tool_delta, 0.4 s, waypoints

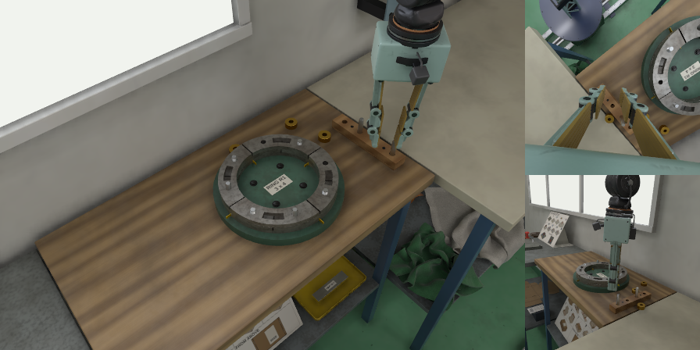R 236 659 693, -2 100 -2, -99 -2 10, 36. Base. Camera 1585, -4 74 67, 100 5 0

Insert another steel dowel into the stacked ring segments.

R477475505502498500500 B500500500
